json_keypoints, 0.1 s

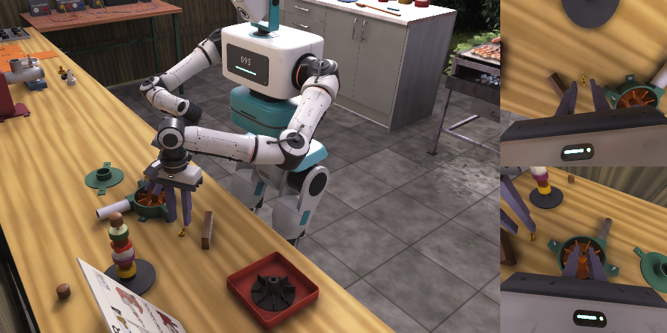R 551 43 62, 68 15 -72, 21 -98 -1, 21. L 566 210 61, 0 0 -100, 46 -89 0, 32. Base. Camera 1023 1011 792, -56 -63 -53, -75 66 0
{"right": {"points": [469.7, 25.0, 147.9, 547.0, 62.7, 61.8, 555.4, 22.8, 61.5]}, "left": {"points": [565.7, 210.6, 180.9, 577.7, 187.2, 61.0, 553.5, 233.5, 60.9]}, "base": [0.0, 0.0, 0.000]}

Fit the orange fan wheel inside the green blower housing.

{"right": {"points": [470.3, 25.2, 134.4, 547.4, 52.2, 45.9, 551.5, 32.6, 45.8]}, "left": {"points": [566.4, 210.7, 180.6, 578.2, 187.2, 60.6, 554.0, 233.5, 60.6]}}
